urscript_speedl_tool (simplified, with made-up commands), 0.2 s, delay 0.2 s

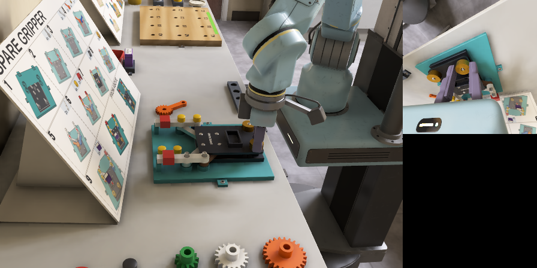R 133 435 630, 0 100 0, -10 0 -100, 25. Camera 1337, 4 55 83, 100 -7 0

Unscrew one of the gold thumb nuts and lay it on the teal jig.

speedl(in_tool([0.024, -0.006, 0.000, -0.03, -0.03, -2.01]), a=5)
rq_move(195)
